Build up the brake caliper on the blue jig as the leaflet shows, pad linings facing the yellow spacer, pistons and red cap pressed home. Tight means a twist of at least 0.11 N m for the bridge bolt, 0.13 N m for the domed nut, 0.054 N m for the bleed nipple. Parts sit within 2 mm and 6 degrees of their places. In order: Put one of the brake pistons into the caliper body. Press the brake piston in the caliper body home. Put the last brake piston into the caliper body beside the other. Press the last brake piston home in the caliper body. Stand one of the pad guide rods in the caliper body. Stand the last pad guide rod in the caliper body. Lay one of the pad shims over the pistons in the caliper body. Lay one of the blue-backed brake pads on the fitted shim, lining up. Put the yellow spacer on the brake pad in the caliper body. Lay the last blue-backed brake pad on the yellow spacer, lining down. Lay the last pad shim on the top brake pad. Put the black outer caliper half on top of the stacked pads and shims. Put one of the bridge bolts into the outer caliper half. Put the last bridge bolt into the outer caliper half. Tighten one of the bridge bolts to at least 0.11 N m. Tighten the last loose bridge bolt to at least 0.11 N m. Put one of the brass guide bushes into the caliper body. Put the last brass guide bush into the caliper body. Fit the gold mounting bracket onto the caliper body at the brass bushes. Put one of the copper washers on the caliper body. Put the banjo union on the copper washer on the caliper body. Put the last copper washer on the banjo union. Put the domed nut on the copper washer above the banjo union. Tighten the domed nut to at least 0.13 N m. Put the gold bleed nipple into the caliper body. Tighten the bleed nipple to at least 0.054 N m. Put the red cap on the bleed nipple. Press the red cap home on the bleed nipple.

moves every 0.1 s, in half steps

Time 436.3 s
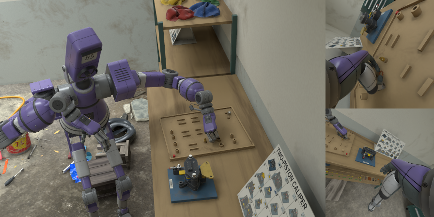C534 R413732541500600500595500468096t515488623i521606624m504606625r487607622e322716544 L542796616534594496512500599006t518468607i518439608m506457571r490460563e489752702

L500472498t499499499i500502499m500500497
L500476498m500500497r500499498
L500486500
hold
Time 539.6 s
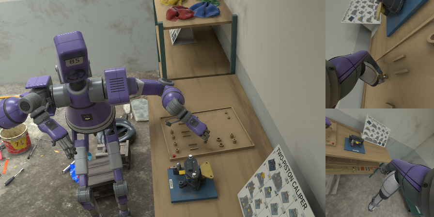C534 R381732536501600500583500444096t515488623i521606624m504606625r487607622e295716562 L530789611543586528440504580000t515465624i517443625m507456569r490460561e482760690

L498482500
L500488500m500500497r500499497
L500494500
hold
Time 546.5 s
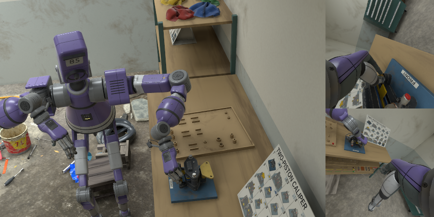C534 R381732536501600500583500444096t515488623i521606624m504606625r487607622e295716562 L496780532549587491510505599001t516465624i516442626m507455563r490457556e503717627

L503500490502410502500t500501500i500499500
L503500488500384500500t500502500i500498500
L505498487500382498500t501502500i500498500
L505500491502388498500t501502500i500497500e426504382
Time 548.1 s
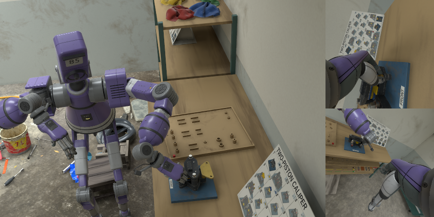C534 R381732536501600500583500444096t515488623i521606624m504606625r487607622e295716562 L497780531536586535425504566001t515465625i516443625m506456572r490459564e486713594

L495500509500608502500t502484494i502512495m500500497r500500497
L497500510500612502500m500500497r500500497
L497500510500614502500m500500497
L499500510498606500500i502512495m500500497r500500497
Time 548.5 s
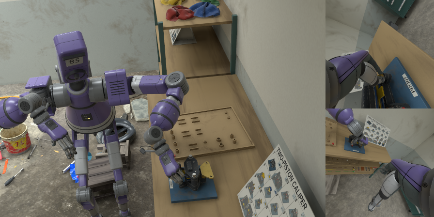C534 R381732536501600500583499444096t515488623i521606624m504606625r487607622e295716562 L496780531550586500494503600000t516465624i516443625m506456569r490459561e500713617

L501498506496570500500m500500497
L500498500498528500500
Li502514495m500500497r500499497
hold
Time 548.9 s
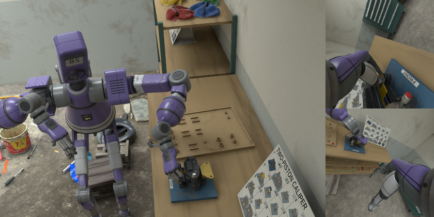C534 R381732536501600500583500444096t515488623i521606624m504606625r487607622e295716562 L496780531549586489515504599000t516465624i516443625m506456565r490459558e503716627

Lt500488496i501509497r500500499
Lt500496499i501503499m500500501r500501501
L500500498500494500500t500501500i500499500r500501502
L501500494500456500500t500501500i500498500e487492453
L501500492500412500500t500501500i500498500
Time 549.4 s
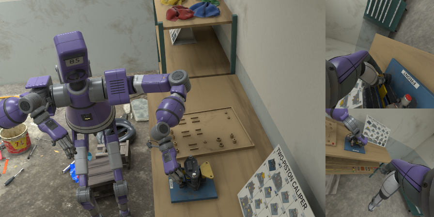C534 R382732536500600500583500444096t515488623i521606624m504606625r487607622e295716562 L497780531550586494504504600003t516467624i516441625m506456566r490460558e502716624

L501500488500386500500t500502500i500498500
L503498488500380498500
L503500492500384498500
L503500494500398498500t501499499
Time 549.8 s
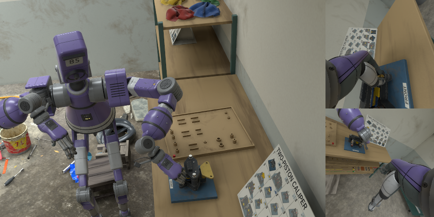C534 R381732536500600500583500444096t515488623i521606624m504606625r487607622e295716562 L497780531539587532431504572006t516469625i516440625m506455566r490460559e489712599

L502500496500436500500t501500500m500500501r500500501
L500498498500474500500t500501500i500499500m500500502r500500504
Lt499501500i499498500r500500505
L500500502m500500502r500500505
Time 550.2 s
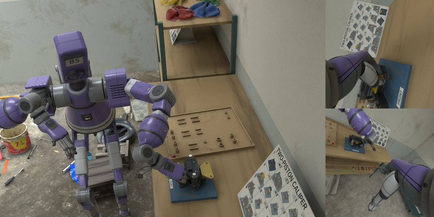C534 R381732536500600500583500444096t515488623i521606624m504606625r487607622e295716562 L497780530528587541413504549007t516469624i516439625m506456567r490460562e483713591

Li499498500m500500502r500500504
Lm500500502
L502500500m500500502
Lm500500502
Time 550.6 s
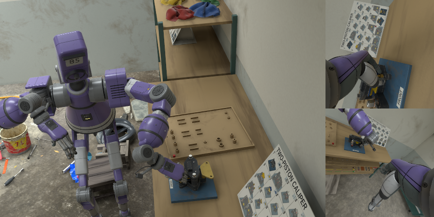C534 R381732536501600500583500444096t515488623i521606624m504606625r487607622e295716562 L497780531528587541413505549008t515469624i515437625m506456570r490460566e483713591

Lm500500502
Lm500500502
Lm500500502
Lm500500502
L500502502500502500500t500496500i500503500m500501502
L500502502502504500500e507506507
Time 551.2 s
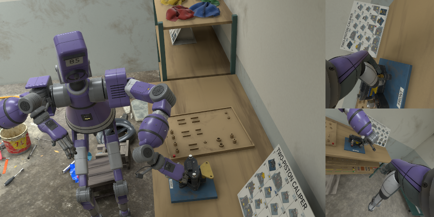C534 R381732536501600500583500444096t515488623i521606624m504606625r487607622e295716562 L497780531528587541413505550007t515469624i515437625m507456573r490460566e483713591

Li500504500
L500500500500500500500t500501500i501504500
L498500500498522498500
L496500504500564500500t500496499i500502499
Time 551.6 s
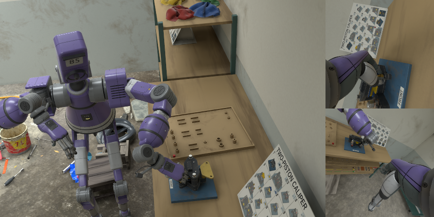C534 R381732536501600500583500444096t515488623i521606624m504606625r487607622e295716562 L497780531531586540417505555004t515468624i516441625m507457574r490460566e485713593

L495500509500598502500t501489497i501508497m500500498r500500498
L495500511500612502500t501483495i502513495m500500497r500500497
L497500510500610500500m500500497
L499500510500612500500m500500497r500500497
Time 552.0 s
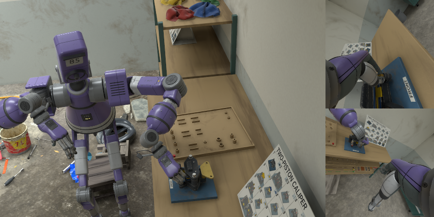C534 R381732536501600500583499444096t515488623i521606624m504606625r487607622e295716562 L497780531550586509475504597000t516465624i516443625m507457571r490460563e498713614

L499500508498588500500m500500497r500500497
L500500504498548502500m500500497e518524554
L500500500t500487496i502513495m500500497r500500497
hold
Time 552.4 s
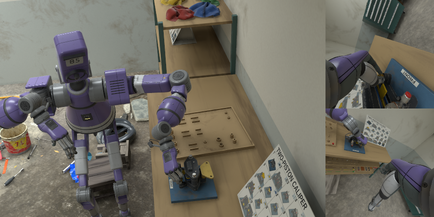C534 R381732536501600500583500444096t515488623i521606624m504606625r487607622e295716562 L497780532549586489515504599000t515464624i516443625m507456568r490460560e503717628

Lm500500497r500499497
L500500500500500500500t501493498i501506498m500500499r500500499
L500500500500502500500t501500500i500499500m500500501r500500502
L500500498500476500500t501501500
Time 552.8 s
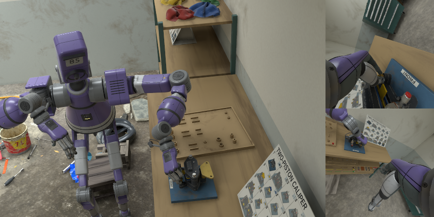C534 R381732536501600500583500444096t515488623i521606624m504606625r487607622e295716562 L496780531549586488516504599001t515465624i516442625m507456566r490459558e504717628

L501500494500430500500t500501500i500498500r500500502
L503500488502396500500t500502500i500498500
L503500488500382498500e434478363
L503500490500384498500t500501500e427496374
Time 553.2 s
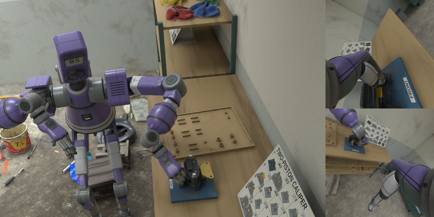C534 R381732536500600500583500444096t515488623i521606624m504606625r487607622e295716562 L497780531546587520455504589005t515468625i516440625m507456568r490459560e495712608

L503500492500390498500t501500499e425508390
L502498496500416498500
L500498498502458498500
Lt500501500m500500502r500500501
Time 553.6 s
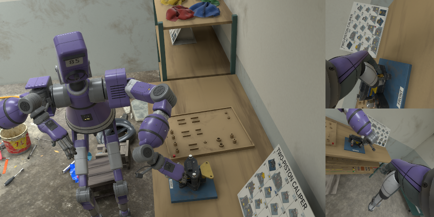C534 R381732536500600500583500444096t515488623i521606624m504606625r487607622e295716562 L497780531528586542413505549006t516468624i516439625m507456568r490459560e484714591

L500500502500500500500i499499500m500501503r500500503
Lt499501501i499498501m500500505r500500504
Lm500501503r500500504
L500500498t499496500i500504500m499499504r500500503
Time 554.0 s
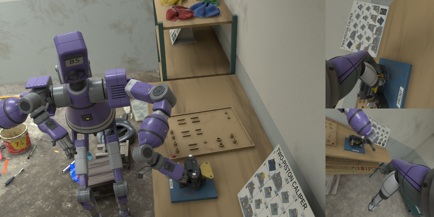C534 R381732536501600500583500444096t515488623i521606624m504606625r487607622e295716562 L497780531528586542413505549007t515469624i515437626m507457572r490460564e484714591

L500500498500504500500t500495500i501506500
Lt500495500
L502500500500500500500t501497499i501503499m500499500
L500500500500522500500t501492497i501508496m500500498r500500498
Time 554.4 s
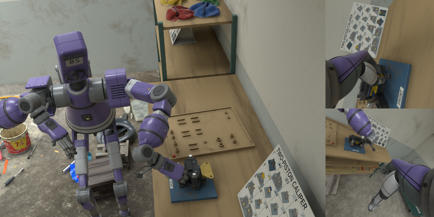C534 R381732536501600500583500444096t515488623i521606624m504606625r487607622e295716562 L497780531529586541414505551002t515466625i516442626m506456574r490460566e484714591

L496502502500566500500t501486495i502513495m500500497r500500497
L495500507500600500500t502484495i502513495m500500497
L495500511500608502500i502511496m500500497r500500497
L497500510500612502500i502511496m500500497r500500497e572520631
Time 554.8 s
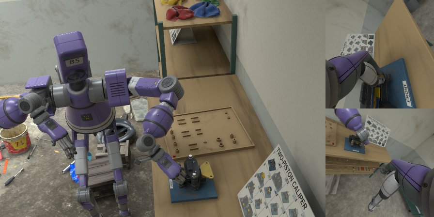C534 R381732536501600500583499444096t515488623i521606624m504606625r487607622e295716562 L497780531547586519456504590001t516465624i516444625m506456571r490459563e495712607

L499502510500612502500t501485495m500500497e562536636
L501500508498590500500m500500497r500500497
L502500504496546500500
L502500500498514500500i502513495m500500497r500499497
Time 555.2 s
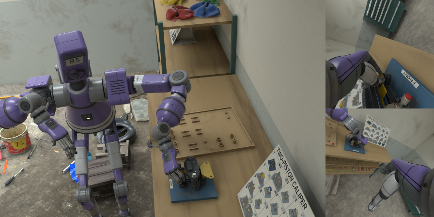C534 R382732536501600500583499444096t515488623i521606624m504606625r487607622e295716562 L496780531549586489515505599001t516465624i516443625m506456568r490459559e503717627

hold
hold
L502500498500502500500t501493498i501506498
L502500498500494500500t499500500i500500501m500500501r500501501
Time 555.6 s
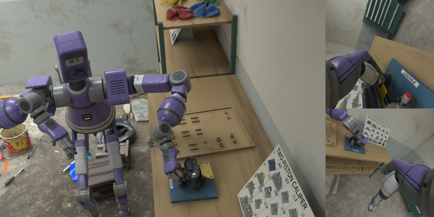C534 R381732536501600500583500444096t515488623i521606624m504606625r487607622e295716562 L496780531549586488516505599001t516465624i517443625m506455566r490458557e504717628

L501502494502454500500t500501500i500499500
L503502490502410500500t500501500i500498500
L503500488500384500500t500502500i500498499
L503498490500380500500t500502500
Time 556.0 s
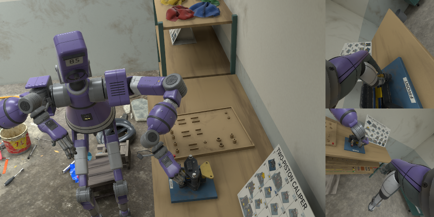C534 R381732536500600500583500444096t515488623i521606624m504606625r487607622e295716562 L497780531546587519454504589006t515469625i517441625m506455567r490459558e497712611

L503498492500386498500e426502382
L503500494500400498500t501500499
L502502496500434498500
Li499498500m500501503r500500503
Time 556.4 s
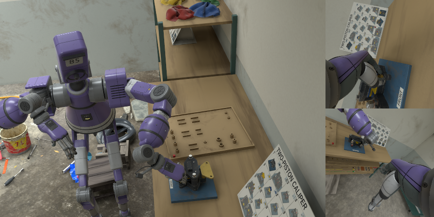C534 R381732536500600500583500444096t515488623i521606624m504606625r487607622e295716562 L497780530528587541413505550006t516469624i516440625m506455567r490459558e484714592

L500500502500496500500t500501500m500502504r500500505
Li499498501m500501504r500501506
L500500500m500501503r500500505
Lt500499501i500501501m500499504r500500504
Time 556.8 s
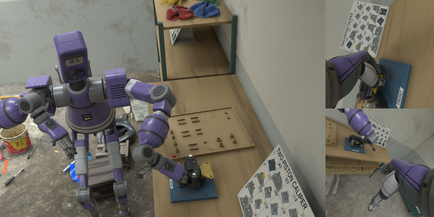C534 R381732536501600500583500444096t515488623i521606624m504606625r487607622e295716562 L497780531528587541413505549008t516470624i516437626m506457571r490460565e484714591

L498498500502502500500t499497501i500506500
L498498500502504500500t499496501r500500501
Lt499495500
L500500500500506498500t500496499i501505499
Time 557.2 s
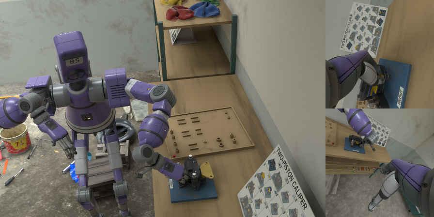C534 R381732536501600500583500444096t515488623i521606624m504606625r487607622e295716562 L497780531529586541414504551003t515466625i516441626m506456574r490460566e484714591

L498500502500542500500t500497499i500502499
L497500506500584500500t500496499
L495500511500608502500
L495500511500612502500t500496499i500503499
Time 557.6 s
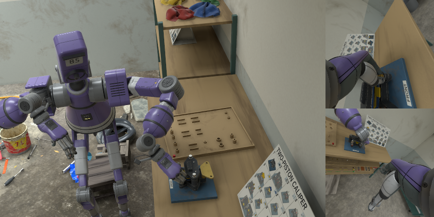C534 R381732536501600500583499444096t515488623i521606624m504606625r487607622e295716562 L496780531547586519456504590002t515466625i516441626m506456574r490460566e493711604

L497502510500612502500t500492497i501509497m500500498r500500498e566528631
L499500510500606502500t501486496i503515495m500500497r500500497e553540627
L501500506498570500500t501483495i503517494e530530583
Lt501484495m500500497r500500497
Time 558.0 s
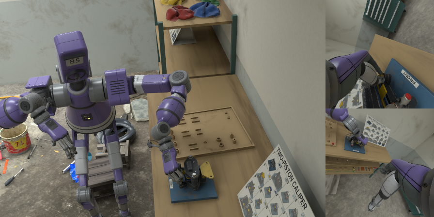C534 R382732536501600500583500444096t515488623i521606624m504606625r487607622e295716562 L496780531549586489515504599000t515465625i516443626m506456572r490460564e503717627

Lt501485495m500500497r500500497
Lt501487495i502512495m500500497
L502500500t501491497i501508497
L502500500500502500500t500497499i500503499m500500501r500500501
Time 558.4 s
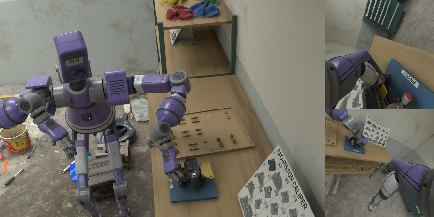C534 R381732536501600500583500444096t515488623i521606624m504606625r487607622e295716562 L496780531549586489515504599001t515466624i516444625m506456569r490460561e503717627

L502500500500496500500t500500501i500499500m500500502
L502500496502456500500t500501500i500499500
L501500492502410500500t500501500i500498500
L501500488500386500500t500503500i500499500
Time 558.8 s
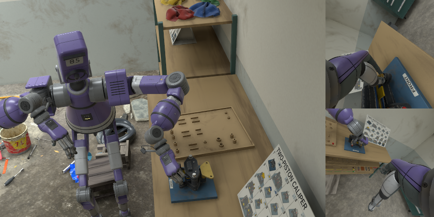C534 R382732536500600500583500444096t515488623i521606624m504606625r487607622e295716562 L497780531549587510475503597004t515468625i516441626m506456571r490460562e500714618

L503500488498380498500t500505500i499495500r500500501
L503498492500386498500m500500502r500500502
L503498494500398498500r500500503e430514403
L500500496500438498500t501499499
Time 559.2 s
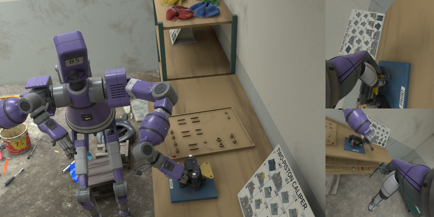C534 R381732536500600500583500444096t515488623i521606624m504606625r487607622e295716562 L497780530530587540415504553011t515472625i515437626m506456572r490460564e486712594

L498502500502476498500m500500501r500500502
Lt500498500m500501501
L500500500500500500500t500499500
Lt500498500i501503500m500501501
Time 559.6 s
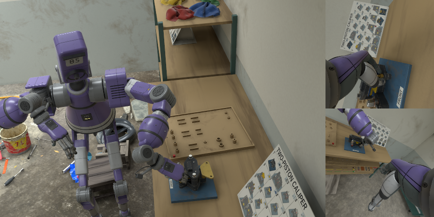C534 R381732536501600500583500444096t515488623i521606624m504606625r487607622e295716562 L497780531528586542413505550008t515470624i515437626m506456574r490460566e483714591

L502500500500502502500t500495500i501506500
L502500502500504502500
L502500502498502500500t500496500i500504500
L500500500498508498500t500498499i500503499
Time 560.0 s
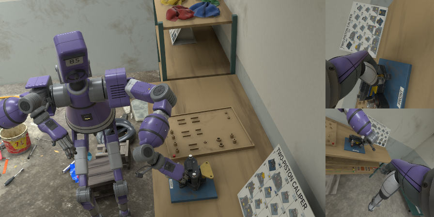C534 R381732536501600500583500444096t515488623i521606624m504606625r487607622e295716562 L497780531529587541414504551002t515466625i516442626m506457574r490460566e484713592

L498500502500544498500t500492497i501509497m500500498r500500498
L496500504500584500500t501486495i502514494m500500497r500500497
L495500509500606502500t502484495i503514495m500500497
L495500511500612502500t501484495i502513495m500500497r500500497
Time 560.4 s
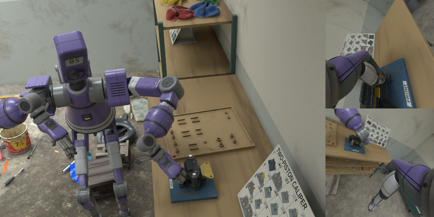C534 R381732536501600500583500444096t515488623i521606624m504606625r487607622e295716562 L497780531547587519456504590000t516466624i517444625m507457571r490460563e493711605

L497500510500612500500m500500497r500500497e566530631
L499500510498606500500m500500497
L501498506498570500500m500500497r500500497
hold
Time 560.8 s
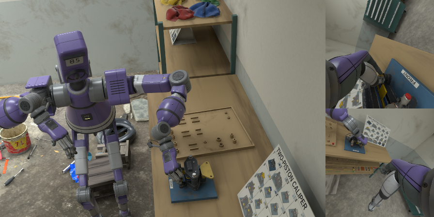C534 R382732536501600500583500444096t515488623i521606624m504606625r487607622e295716562 L496780531549586489515505599000t516465624i516443625m507456568r490460560e503717627

Li503515494m500500497r500499497
hold
L502500500t501489496i502511496
L502500500500502500500t500496499i500503499m500500501r500501501
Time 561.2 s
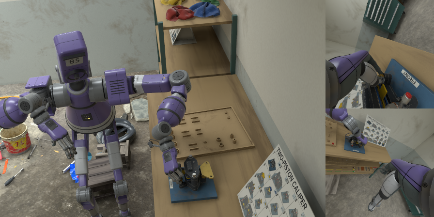C534 R381732536501600500583500444096t515488623i521606624m504606625r487607622e295716562 L497780531549587488515505599000t516465624i517444625m507456565r490459557e503717628

L500500500500496500500t500501500i499499500
L502500496500454500500t500501500i499498500
L503502492502410500500t500502500m500500501
L501500488500386500500t500503500i500498500
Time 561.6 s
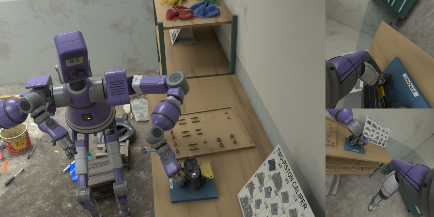C534 R381732536500600500583500444096t515488623i521606624m504606625r487607622e295716562 L497780531549587509475504597004t515468624i516441625m507456567r490460558e500714618

L501500488500380500500t500503500i500498500
L503498492500384498500e423502376
L503500494502400498500
L502502498502436500500i499498500m500500502r500500503
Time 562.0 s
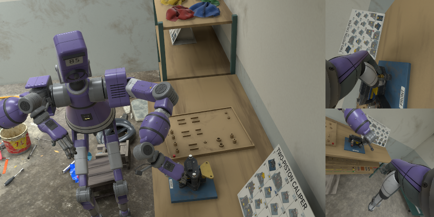C534 R381732536500600500583500444096t515488623i521606624m504606625r487607622e295716562 L497780531530587540416504553007t515470624i516439625m507456567r490460558e486713594

L498500498m500499503r500500505
Lm500499504r500500505
Li500499500r500500504
Lt499497500i500503500m499501504r500500503
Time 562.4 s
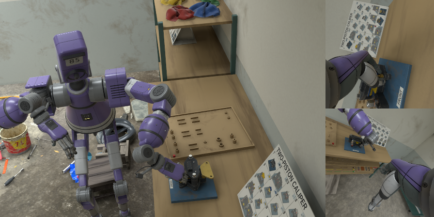C534 R381732536501600500583500444096t515488623i521606624m504606625r487607622e295716562 L497780531528587542413504550009t516470624i515437625m507456571r490460564e484713591

L500500502500502498500t500495500i501505500
L502500502500504498500
Lt500496500i500503500m500500501
L500500500500506498500t500497499i500504499
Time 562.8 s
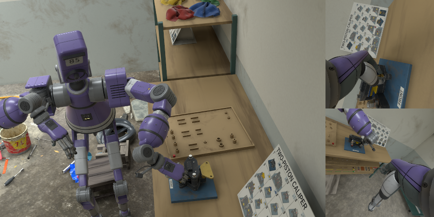C534 R381732536501600500583500444096t515488623i521606624m504606625r487607622e295716562 L497780531529586541414505551002t515466625i516442626m506457574r490460566e484713592

L498500502500542500500t500491497i501509497m500500498r500499498
L497502506500584500500t501485494i502514494m500500497r500500497
L495500511500606500500
L495500511500612500500t501484495i502513495m500500497r500500497e573514622
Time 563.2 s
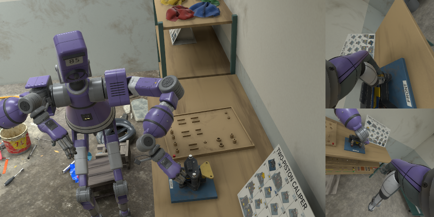C534 R381732536501600500583499444096t515488623i521606624m504606625r487607622e295716562 L497780531548586518456505590000t516465624i516443625m506456572r490460563e493711604

L497500510500612502500m500500497r500500497
L499500510500606502500m500500497
L501500506498568500500m500500497r500500497
hold
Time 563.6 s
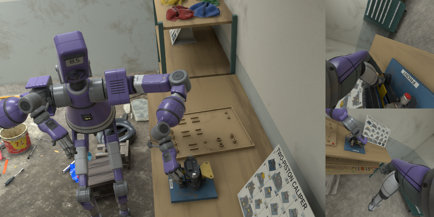C534 R382732536501600500583499444096t515488623i521606624m504606625r487607622e295716562 L497780532550586488514505599000t516464624i516443625m506456568r490460559e503717627

L500500500500506500500t501486495i503515494m500500497r500499497
hold
Lm500500497r500499498
Lt500489496i501511496
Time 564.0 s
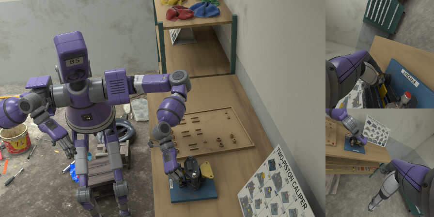C534 R381732536501600500583500444096t515488623i521606624m504606625r487607622e295716562 L497780531549586488515505599000t516465624i517443625m506456565r490459557e503717628

Lt500496499i500504499m500500501r500500501
L500500500500494500500t500501500i500499500
L502500496502454500500t500501500i500499500
L503502492502410500500t500502500i500498500
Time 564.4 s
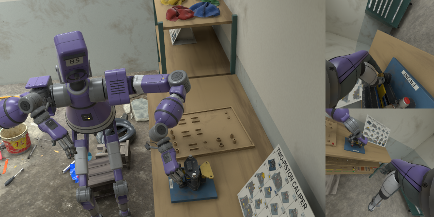C534 R382732536500600500583500444096t515488623i521606624m504606625r487607622e295716562 L497780532550586499494504600003t515466624i516441626m506456566r490459558e502715624

L503500488500386500500t500503500i499499499e443472370
L503498488498382498500i500498500e431486371
L503498492498386498500t501502500i500498500e423500378
L503498494500400498500e430514401
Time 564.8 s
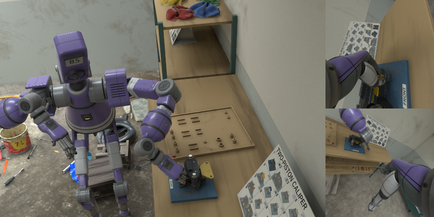C534 R381732536500600500583500444096t515488623i521606624m504606625r487607622e295716562 L497780531536587535424505565007t516469624i516439625m506456567r490459558e490712599

L500500496500436500500
L498500498500474500500i499499500m500500502r500501503
Lt499500500i499498500r500501506
Lm500500502
